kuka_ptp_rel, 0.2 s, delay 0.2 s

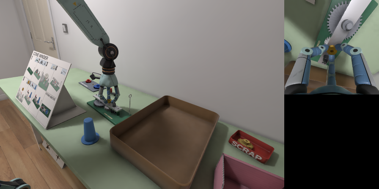R joints 26 41 96 5 38 -13, 464 -229 70, -1 1 -100, 96 -28 -1, 21, tips 0 -18 146, 17 9 146, -16 10 146. Torso joints 296. Base. Camera 3 -645 403, 81 40 -43, 47 -88 8

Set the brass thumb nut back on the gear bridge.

PTP_REL {A1 0.03, A2 -0.03, A3 0.04, A4 0.03, A5 -0.02, A6 -0.05}
GRIP(29.9)
SET_thumb({thumb_x 0.0, thumb_y -1.9, thumb_z 0.1})
SET_index({index_x 1.4, index_y 1.3, index_z 0.2})
SET_middle({middle_x -1.4, middle_y 0.9, middle_z 0.3})
